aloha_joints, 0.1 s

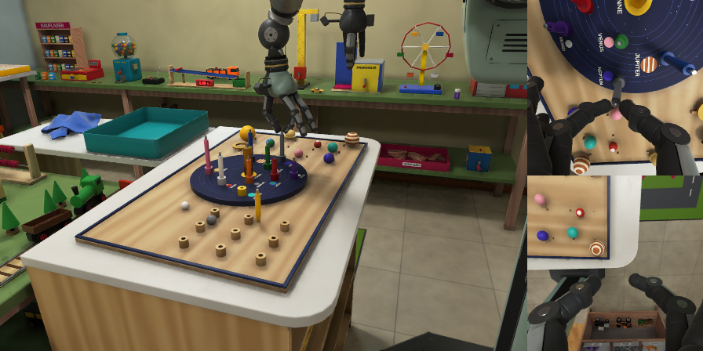R joints 141 67 -134 126 -83 17 -132, 409 -363 251, 0 0 -100, 10 -100 0, 31, tips 0 -25 145, 23 102 129, 0 23 146, -23 102 129. L joints 101 -12 -120 66 -67 27 -26, 529 -92 120, -8 3 -100, 96 -28 -9, 8, tips 0 13 144, 23 -83 142, 0 -12 145, -23 -84 142. Torso joints 760. Base. Camera 162 891 435, 36 -84 -40, -92 -38 -3
[1.770, -0.218, -2.090, 1.154, -1.161, 0.475, -0.456, 0.06, 0.000, 0.013, 0.144, 0.023, -0.083, 0.142, 0.000, -0.012, 0.145, -0.023, -0.084, 0.142, 2.461, 1.164, -2.334, 2.201, -1.446, 0.298, -2.311, 0.25, 0.000, -0.025, 0.145, 0.023, 0.102, 0.129, 0.000, 0.023, 0.146, -0.023, 0.102, 0.129, 0.760, 0.000, 0.000, 0.000]

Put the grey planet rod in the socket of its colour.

[1.805, -0.145, -2.059, 1.255, -1.174, 0.455, -0.440, 0.10, 0.000, 0.016, 0.144, 0.023, -0.093, 0.136, 0.000, -0.014, 0.146, -0.023, -0.093, 0.136, 2.460, 1.161, -2.334, 2.202, -1.444, 0.298, -2.308, 0.24, 0.000, -0.025, 0.144, 0.023, 0.102, 0.129, 0.000, 0.023, 0.146, -0.023, 0.102, 0.129, 0.760, 0.000, 0.000, 0.000]
